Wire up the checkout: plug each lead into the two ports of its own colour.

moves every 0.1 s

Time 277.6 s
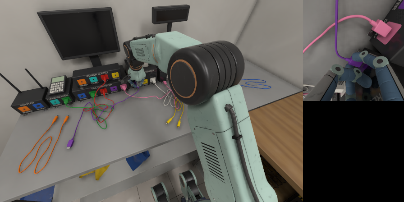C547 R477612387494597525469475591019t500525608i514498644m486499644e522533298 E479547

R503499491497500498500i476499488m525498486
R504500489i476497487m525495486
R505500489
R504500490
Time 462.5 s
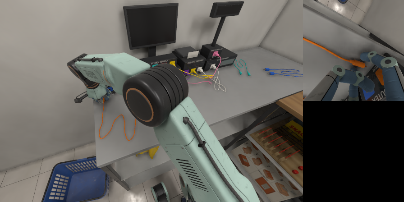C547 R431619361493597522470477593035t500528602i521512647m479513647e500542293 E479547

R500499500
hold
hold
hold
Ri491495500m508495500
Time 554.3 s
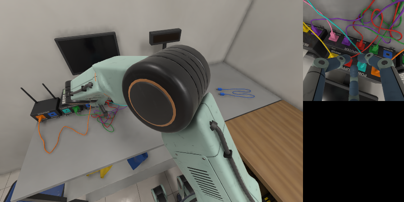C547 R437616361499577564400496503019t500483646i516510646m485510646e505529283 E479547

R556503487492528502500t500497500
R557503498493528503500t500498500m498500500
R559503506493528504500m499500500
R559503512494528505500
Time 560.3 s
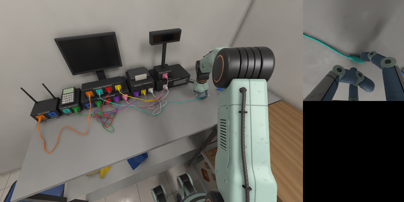C547 R581645396520597509590478538036t500528602i522512647m479512646e554542316 E479547

R500505500
R500505500
R500504500
R500504500
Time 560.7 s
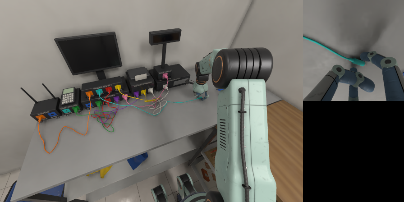C547 R581647396520597509590478538036t500528602i522512647m479512646e554543316 E479547

R499504500
R499504500
R500504500
R500500500
hold
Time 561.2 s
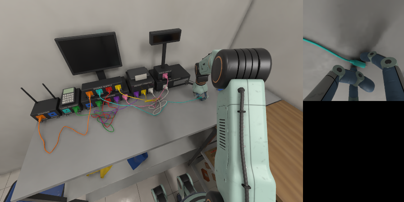C547 R581648396521597509590477538036t500528602i521512646m479512646e554543317 E479547

hold
hold
hold
hold
R501499500
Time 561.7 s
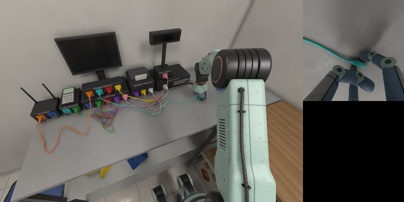C547 R581648396520597509590478538036t500528602i522512647m479512646e554543317 E479547

hold
R500499500
hold
hold
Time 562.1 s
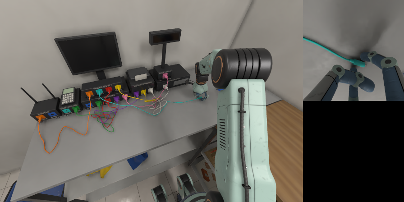C547 R581647396520597509590478538036t500528602i522512647m479512646e554543317 E479547

hold
Ri492495500m509495500
Ri480488493m520489493
Ri479488492m520488492
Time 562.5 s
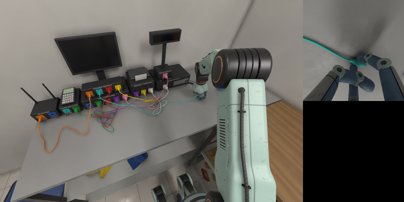C547 R581647396520597509590478538019t500528602i511506645m489506644e554543316 E479547

Ri482490491m518490491
Ri478490486m521490487
Ri477492485m522492486
Ri477495486m522494487
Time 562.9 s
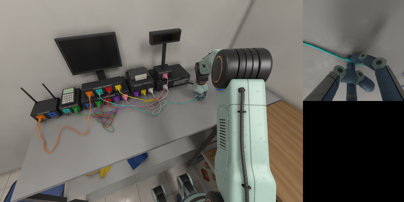C547 R581647396521597509590478538016t500528602i510498643m490499643e554543316 E479547

Rm522497488
hold
hold
R499495500
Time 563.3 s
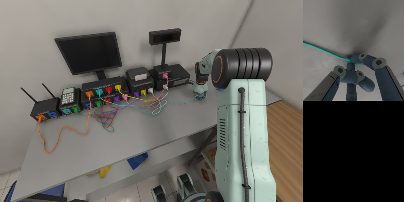C547 R581647396521597509590478538016t500528602i510498643m490499644e554543316 E479547

R498488499500499500500
R494482497500491500500
R489481495500482500500
R487484495500475500500
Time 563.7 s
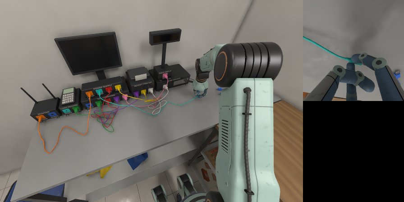C547 R577640395519597513581477553016t500528602i510498644m490499644e552538312 E479547

R487488495500470501500
R487491495500468501500
R487491494500468500500
R487492494500468500500
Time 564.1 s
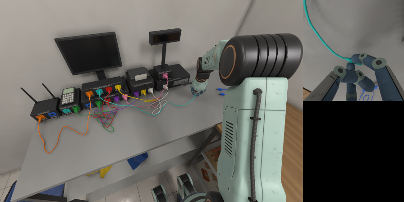C547 R571636392511597520548477585016t500528602i510498644m490499644e551532306 E479547

R487493494499468500500
R486493495499468501500
R485493495500467501500
R486493494500467500500
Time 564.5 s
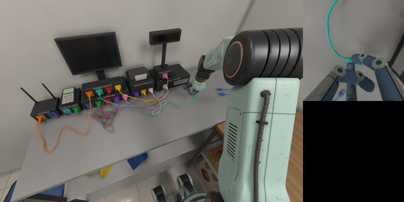C547 R565633390500597523503477597016t500528602i510498644m490499644e550529302 E479547

R486494494500467500500
R486495495500468501500
R486494495500468501500
R485494494500467500500
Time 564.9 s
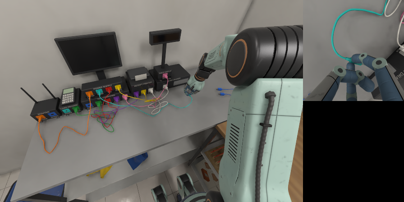C547 R558630388490597520457477587016t500528602i510498644m490499644e550528300 E479547

R485494495500468500500
R486495496500468501500
R486495495500467501500
R486495495500468500500
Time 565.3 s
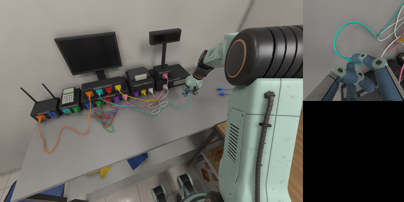C547 R552628385482597513421477558016t500528602i510498644m490499644e550528301 E479547

R486495495500470500500
R487496496500474500500
R490497497500479500500
R493497498500486501500
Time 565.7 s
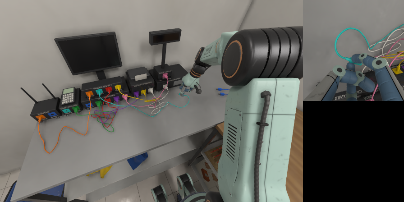C547 R547626383479597506406478526016t500528602i510498644m490499644e549528302 E479547

R495498498499491501500
R497499499
R499500500500499500500
R500500500
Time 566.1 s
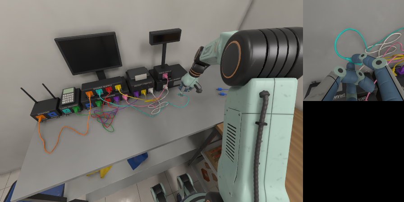C547 R546626383478597505405477521016t500528602i510498644m490499644e549529302 E479547

hold
hold
B500503500
B500510500
B500517500
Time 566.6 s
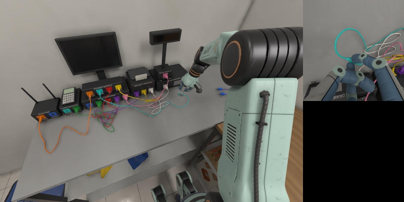C547 R545626383477597505405477521016t500528602i510498644m490499644e548529302 E479547

B500523500
B500528500
B500531500
B500533500
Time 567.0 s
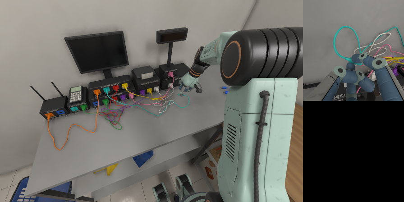C547 R546626383478597505405477521016t500528602i510498644m490499644e548529302 E479547

B500534500
B500533500
B500531500
B500528500
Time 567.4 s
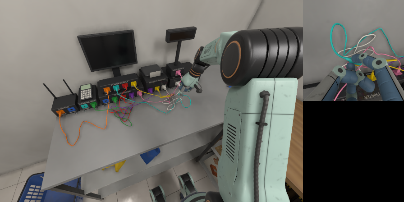C547 R546626383478597505405477521016t500528602i510498644m490499644e549529302 E479547

B500524500
B500518500
B500511500
hold
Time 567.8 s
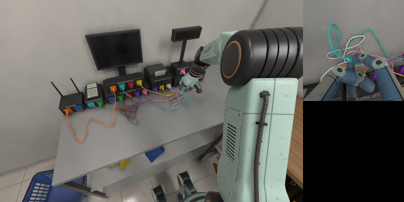C547 R546626383478597505405477521016t500528602i510498644m490499644e549529302 E479547

hold
hold
hold
hold
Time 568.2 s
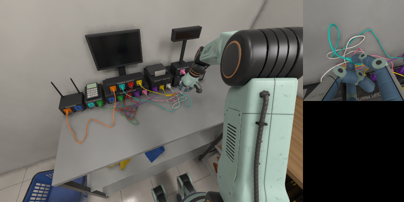C547 R546626383478597505405477521016t500528602i510498644m490499644e548529302 E479547

R494499498
R486497496
R473494492
R462493489
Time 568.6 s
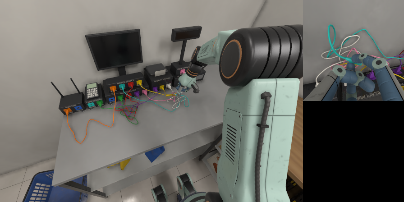C547 R539624381478597505405477521016t500528602i510498644m490499644e546527300 E479547

R454494486
R451495485
R449496484
R448498483
